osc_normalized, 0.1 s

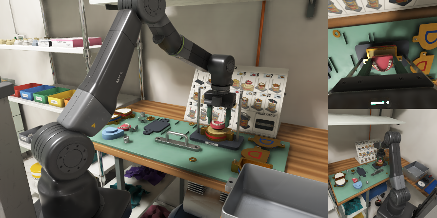R 496 -383 84, 0 0 -100, -34 -94 0, 59. Base. Camera -401 -358 448, 92 20 -33, 20 -98 -2

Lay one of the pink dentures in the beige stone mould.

[-0.008, 0.001, -0.009, -0.008, -0.038, -0.001, 0.11, 0.000, 0.000, 0.000]
